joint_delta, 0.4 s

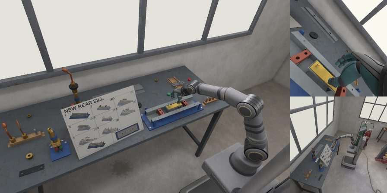R joints -36 22 -25 94 -1 30 17, 570 130 126, 0 0 -100, 100 -1 0, 42, tips 13 12 105, 20 67 106, 6 67 105. Torso joints 455. Base. Camera -98 783 960, 63 -39 -67, -47 -88 7

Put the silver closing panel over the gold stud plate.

R501502501499501500500500t500499500i500500500m500500500 B540527500
